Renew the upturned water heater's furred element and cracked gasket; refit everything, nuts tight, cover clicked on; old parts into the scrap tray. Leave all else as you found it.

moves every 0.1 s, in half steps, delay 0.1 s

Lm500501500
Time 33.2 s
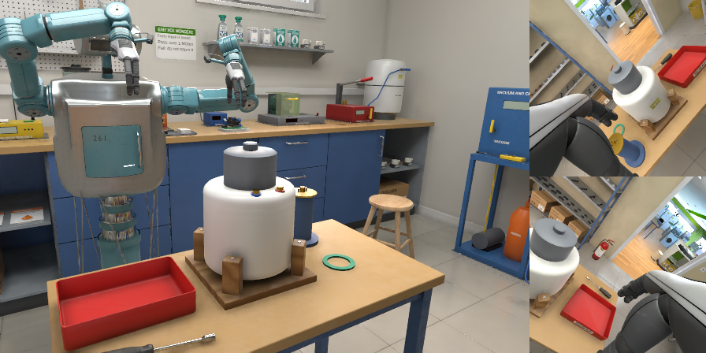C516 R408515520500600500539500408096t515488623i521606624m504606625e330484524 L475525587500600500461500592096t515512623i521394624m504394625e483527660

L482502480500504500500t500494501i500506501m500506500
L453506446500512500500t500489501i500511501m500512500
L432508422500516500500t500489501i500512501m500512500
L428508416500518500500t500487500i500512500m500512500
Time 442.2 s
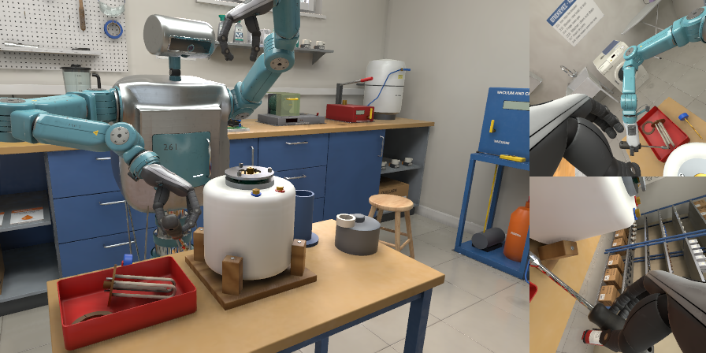C516 R457579434513582445599495516022t515526624i521563626m504566625e357530466 L486491483500600500586500551047t515485624i521423626m505422625e512486548

R519420550473436487500 Lt500499500i500501500m500501500
R519420550472436485500 Lt500495500i500503500m500502500
R523422548474438482500 Lt500501500i500497500m499500500
R524422546478438480500 L502500498t500501500i500498500
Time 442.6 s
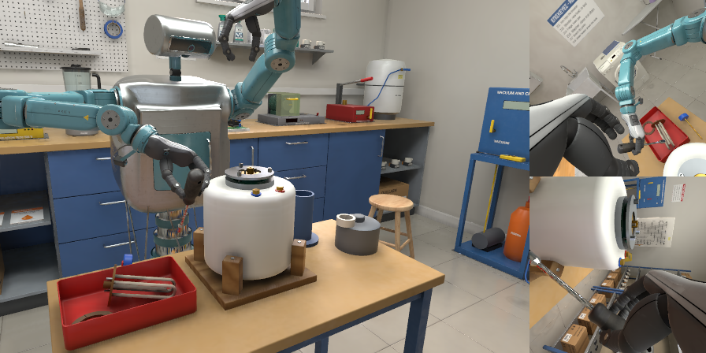C516 R463562445547567443580495559022t515526624i521563626m504566625e352525468 L486491483500600500586500551042t515482624i521426625m505424625e512486548

R522422544484438477500
R522420544487436473500
R524420546489436469500
R526420544491436467500e561528488
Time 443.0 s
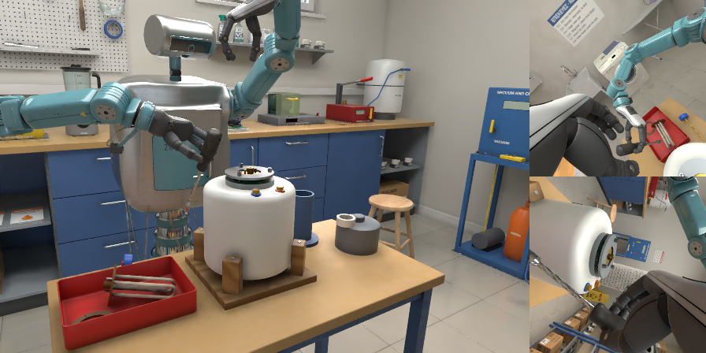C516 R469545455578550463545495589022t515526624i521562626m504566625e354531467 L487491483500600500586500551043t515482624i521424625m504424625e512486548

R528422544493436467500e581524488
R528422544495436466500e604530492
R530426545495436468500e625530500
R533436547497438468500e640520511
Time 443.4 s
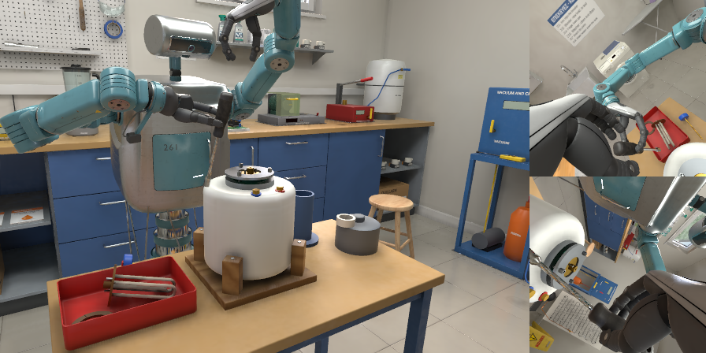C516 R475527466596528503499495600022t515526624i521562626m504565625e371537464 L487491483500600500586500551044t515482624i521424625m504424625e511486548

R542460558503438470500e647518528
R546484566507442473500e639510541
R533498547504462484500e587502532
R512500519501486494500
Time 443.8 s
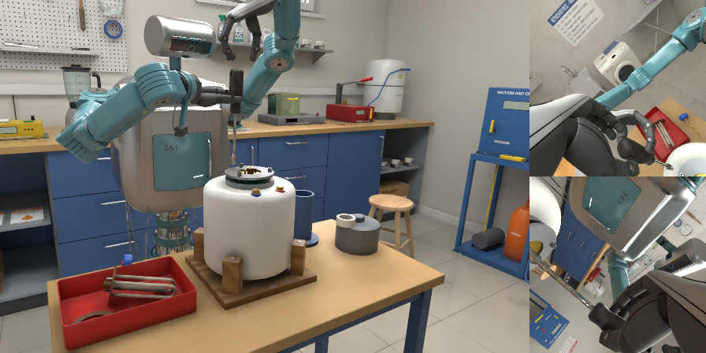C516 R483517479589506545455499589022t515526624i521562626m504565625e400541469 L487491483500600500586500551044t515482624i521424625m504424625e511486548

hold
hold
hold
hold
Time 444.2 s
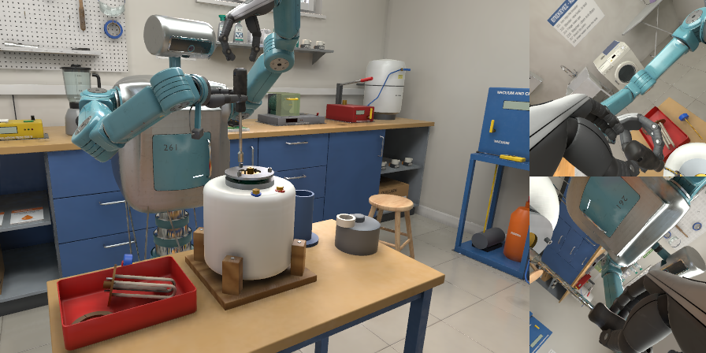C516 R485516482586503551449500586022t515526624i521562626m504565625e404541470 L486492483500600500586500551044t515482624i521424625m504424625e511486548

L500534500502500498500
L498566498
L502572500
L500556502
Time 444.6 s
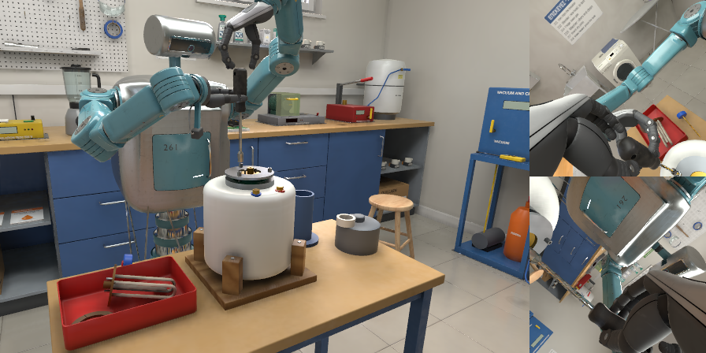C516 R485517482586503551449500586022t515526624i521562626m504565625e404541470 L486498483501600501586499551044t515483624i521424625m504424625e517490549

L498532502500500500500
hold
L500502500
Lt500497500i500503500m501502500
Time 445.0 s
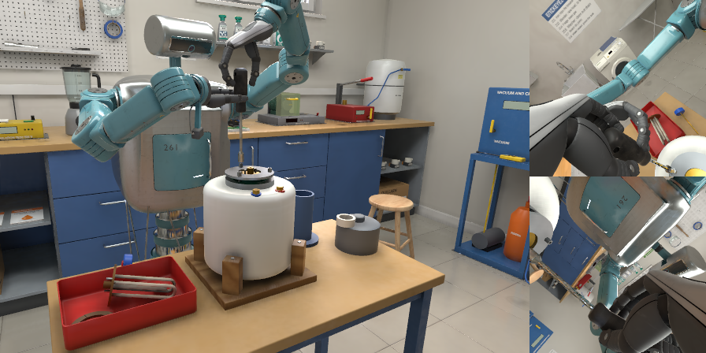C516 R485517482586503551449500586022t515526624i521562626m504565625e404541470 L486506483501600501586499551044t515483624i521424625m504424625e523495550

Lt500495500i500505500m501504500
Lm500504500
Lt500496500i500505500m500504500
Lt500497500i500505500m500504500
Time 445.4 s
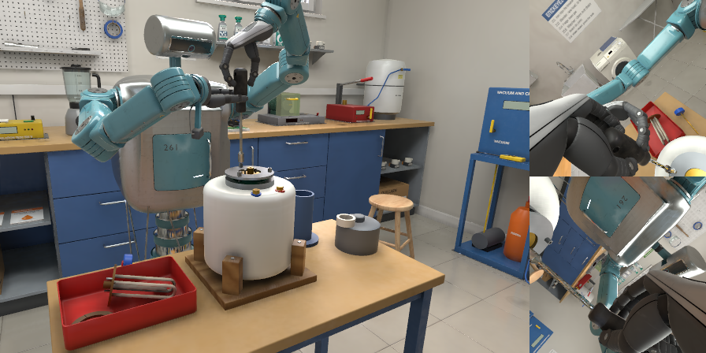C516 R485517482586503551449500586022t515526624i521562626m504565625e404541470 L486506483501600501586499551035t515478624i521428625m504427625e523495550

Lt500497500i500505500m500504500
Lt500497500i500499500m500504500
Lt500496500i500499500m500504500
Lm500504500
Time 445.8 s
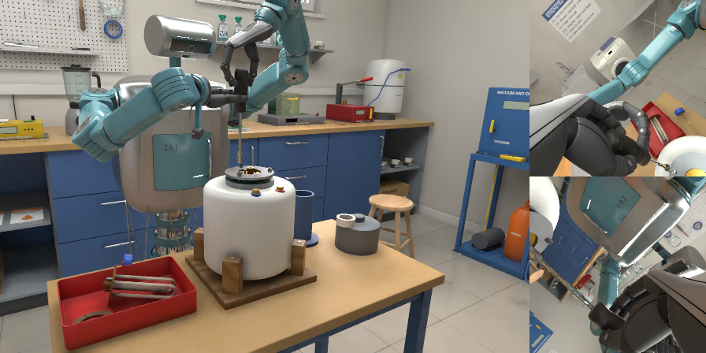C516 R485517482586503551449500586022t515526624i521562626m504566625e404541470 L486506483501600501586499551029t515475624i521431626m504432625e523495550

Lt500496500m500499500
Lt500501500i500501500m500501500
Lt501489497i500508498m500504498
Lt502478493i499516496m500510497
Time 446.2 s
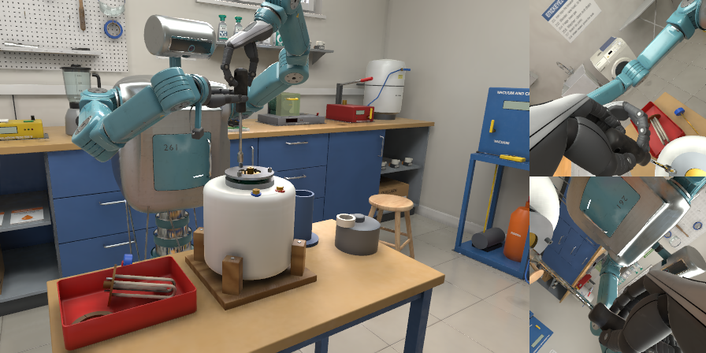C516 R485517482586503551449500586022t515526624i521562626m504566625e404541470 L486506483501600501586499551027t515473624i521430626m504432625e523495550

Lt503473490i499518494m500510496
Lt502479493i499514496m500508497
Li500514496m501508497
Lt501480493
hold
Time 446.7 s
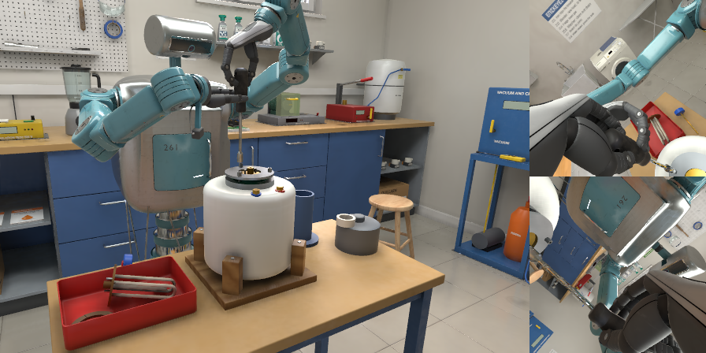C516 R485517482586503551449500586022t515526624i521562626m504566625e404541470 L486506483501600501586499551023t516471624i521433625m504433625e523495550

hold
Rt502515496i499490497m500495499 Lt501478492i499515495m500509497
Rt500499500i500499500m500499500 Lt502475491i499517495m500510497
Ri500501500m500501500 Lt501476492i499516495
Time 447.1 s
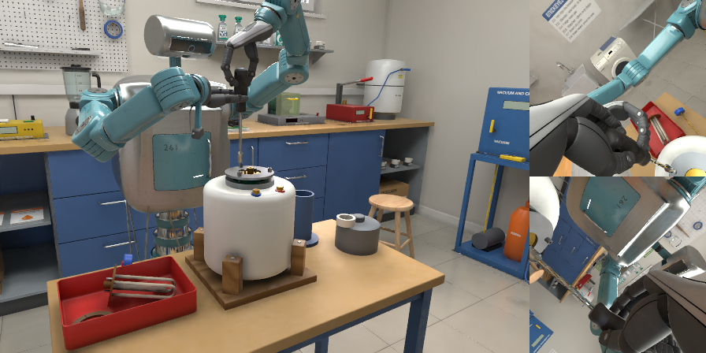C516 R485517482586503551449500586023t515526624i521563626m504566625e404541470 L486506483501600501586499551023t516471624i521433625m504433625e523495550

Rt500499500i500501500m500502500 Lt501480493i499514496m500509497
Rt500499500i500502500
Rt500498500i500502500m500503500
Rt500494499i500510499m500506499
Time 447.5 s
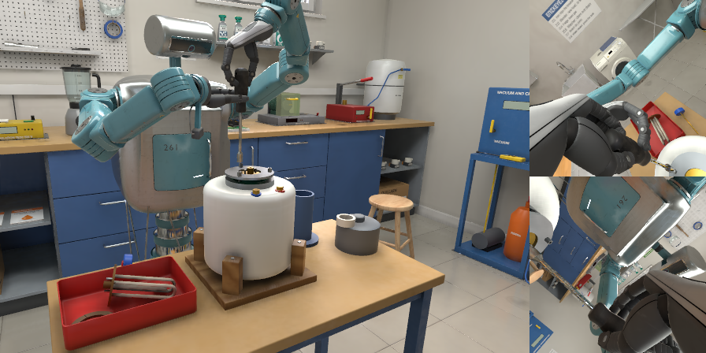C516 R485517482586503551449500586028t515524625i521565626m504568625e404541470 L486506483501600501586499551023t515471624i521433625m504433625e523495550

Rt500495500i500508500m500505500
Rt500498500i500506500
hold
R487500491t500497500i500504500m500504500
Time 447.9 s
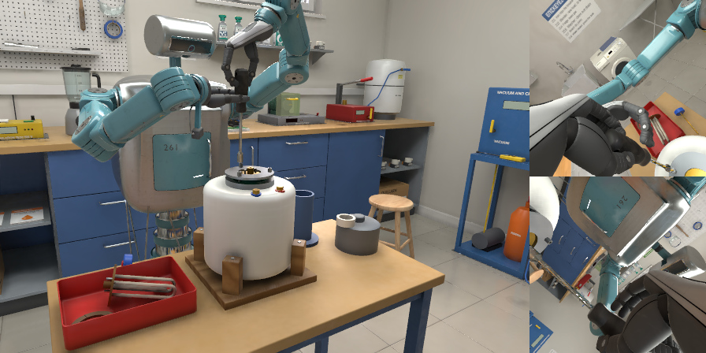C516 R485517482586503551449500586039t515519624i521573626m504573625e404541470 L487506483501600501586499551023t515471624i521433625m504433625e523495550

R464498477
R444498465t500497500
R440498462
R453502468497510512500 L500500500500480500500e512490517
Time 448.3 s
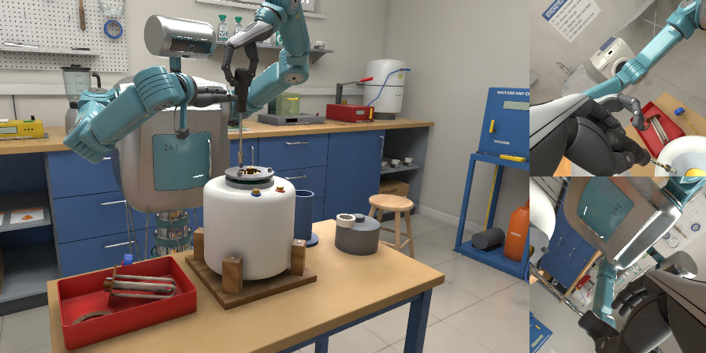C516 R476516477586503551449500586045t515517624i521577626m504577625e400541469 L486506483501600501586499551023t515471624i521433625m504433625e523495550

R474508476491528531500 L502500500500446500500
R488512483486542546500e430480481 L500500502500422500500
R493514487485548552500e432468482 L498500502498412500500t502478493i500515496
R494516484487548551500e445462487 L500502500498410500500t502474490i500517494m501510496
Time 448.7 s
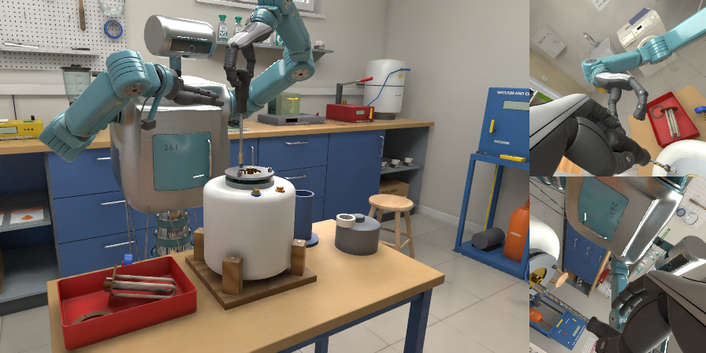C516 R471519471591528530470496595046t515516624i521577626m504577625e388540466 L487507483501600501559498581023t515471624i521433625m504433625e528492556

R496516482491546551500e461456492 L500502498498412500500t502471489i500519494m501511496
R500518482497546553500 L500502498500412500500t503470488i499520493m501512496
R500518482501548552500 L498502500500410500500e457446514
R500516484505548552500 L498502500498410500500i499519493m500512495
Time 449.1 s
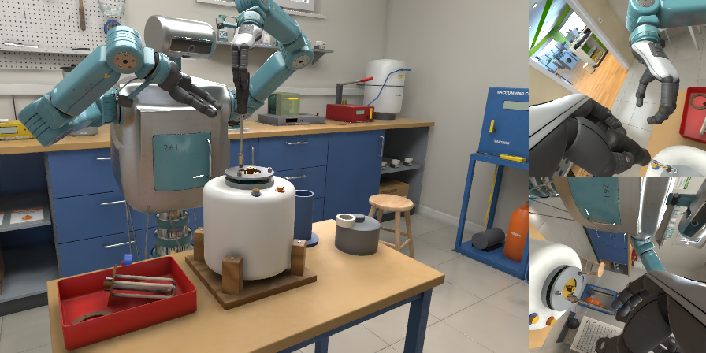C516 R470524466578562498506496600046t515516624i521577626m504577625e379531464 L487507482500600501498499600022t514471624i521434625m504433625e526483564

R502516482511546551500 L500502500498410500500
R508518483515546551500 L500502498498412500500e428462483
R512518483519548548500 L500502498500412500500
R517516486524548546500 L500502500500418498500
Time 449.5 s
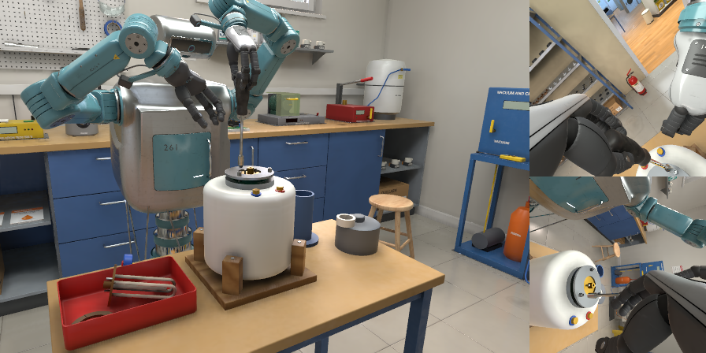C516 R470529462547587483541496591046t515516624i521577626m504577625e381522464 L487508482500600500438500578022t514471624i522434625m504434625e513473563

R521516490530546543500 L498504500500430498500
R529516493532546541500 L500504498498446498500e447496475
R534514495536546537500 L500506500500462500500
R534514497537548535500 L500506502500478500500t505472489i498516494m501511496
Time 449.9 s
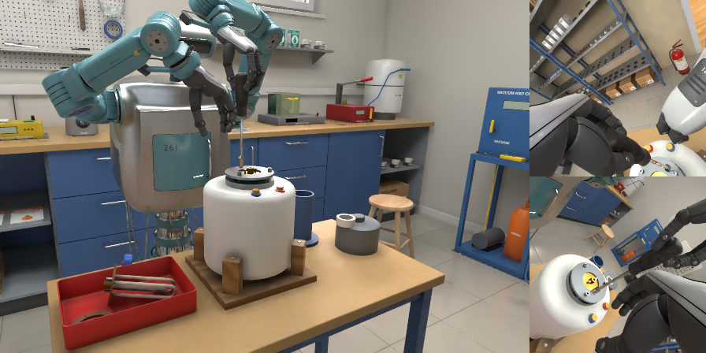C516 R474533460513599494570495571046t515516624i521577626m504577625e392515467 L486509482501600500409501542022t514471624i522434625m504434625e500471557

R534516495539548532500 L500508500500490500500t504479493i498512496m501508497
R534516495543546528500 L500506498
R534516495546546524500 L500506500
R531518493548546518500 L500506500
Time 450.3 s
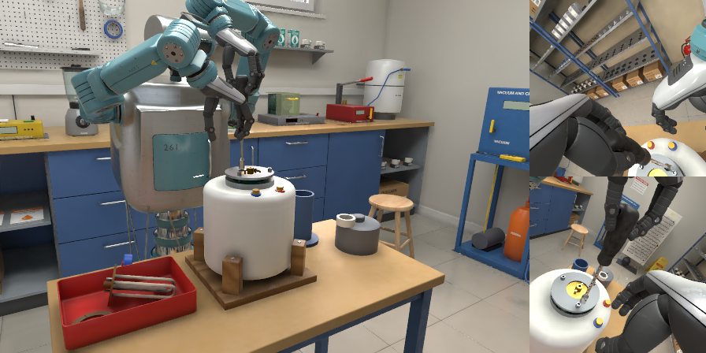C516 R480536460494597525591495541046t515516624i521577626m504577625e405514471 L486510482501600500406501535023t515471624i521434625m504434625e497472555

R529520493549546513500
R527520493551546509500
R526520494551546507500e481540486
R526520494551548505500e461544474
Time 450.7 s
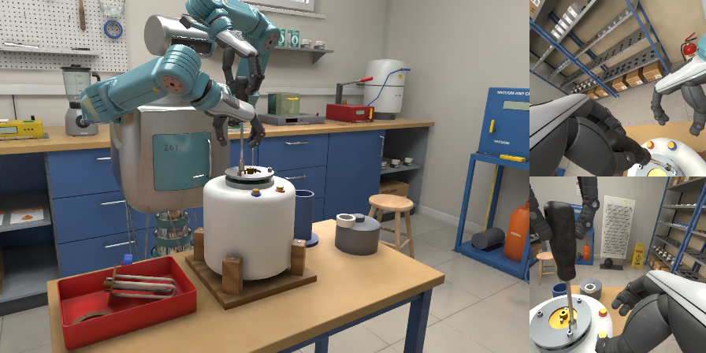C516 R487539460501580560600495506046t515516624i521577626m504577625e412519474 L487511482501600500406501535023t516471624i521433625m504433625e498472555

R526522496553548505500
R518518496542538502500
hold
R502500500506506499500
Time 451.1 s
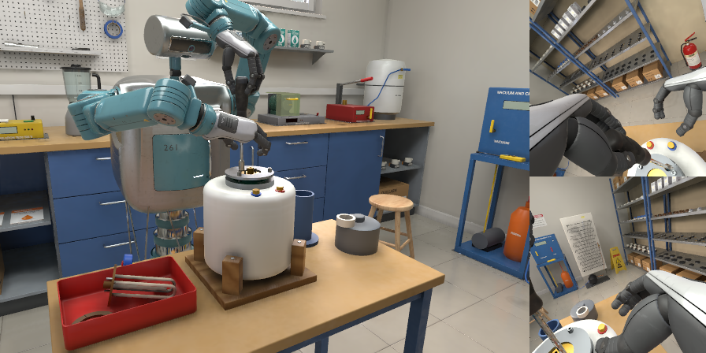C516 R492542460520558579597500476046t515516624i521577626m504577625e403529469 L486511482501600500406500535023t516471624i521433625m504433625e498472555

R502498502500500500500
hold
hold
L498500498502500500500
